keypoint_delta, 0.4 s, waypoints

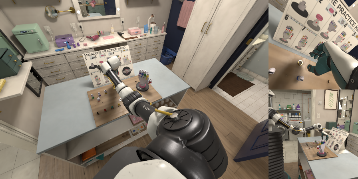R -173 556 672, 1 100 0, -33 0 94, 29, tips 15 25 124, 21 69 125, 4 69 125, -12 69 121, -28 71 109. Base. Head -48 46. Camera 677, 1 73 68, 100 -2 0

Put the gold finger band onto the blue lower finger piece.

R488572501503499505494499491t500501500i500500500m500499500r500501500l500500500 B500500500 E501500
